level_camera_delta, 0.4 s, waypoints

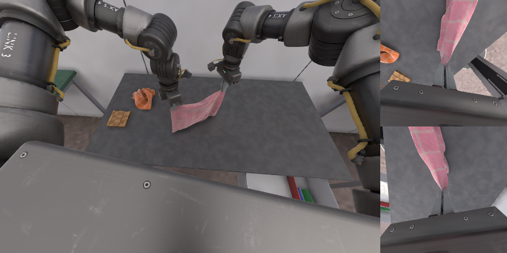R 165 452 477, -1 100 0, -42 0 91, 2. L -75 452 362, 0 100 0, 43 0 -90, 2. Base. Head 12 60. Camera 1523, 0 87 50, 100 0 0

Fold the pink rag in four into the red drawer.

R515525466499501500498 L516525466499501500498 B500500501
